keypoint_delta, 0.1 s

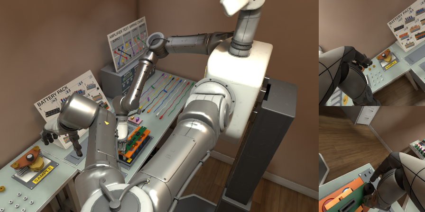R -131 909 794, 0 100 0, 0 0 -100, 22, tips 14 24 134, 16 78 136, 7 47 80, -11 43 71. L -274 590 522, 0 100 0, 89 0 -46, 104, tips 9 10 133, 25 -112 135, 7 -113 135, -11 -113 131. Base. Camera 1013, 3 62 79, 100 -5 0

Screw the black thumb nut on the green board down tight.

R501500500487500496511500508t500500500i500500500m500500500r500500500 L500500501 B500500500
